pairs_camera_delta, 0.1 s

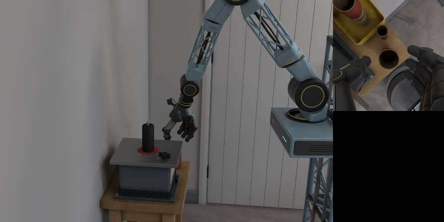R 44 117 2129, -20 82 54, 78 -20 59, 73, tips 0 -49 176, 30 47 178, 0 47 178, -30 46 178. Camera 952, 1 -95 -32

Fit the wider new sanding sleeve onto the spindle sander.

position x=+1 y=+10 z=+3 rotation rx=+0.0 ry=+0.0 rz=-0.1 grip=-1 thumb thumb_x=+0 thumb_y=+0 thumb_z=+0 index index_x=+0 index_y=+0 index_z=+0 middle middle_x=+0 middle_y=+0 middle_z=+0 ring ring_x=+0 ring_y=+0 ring_z=+0
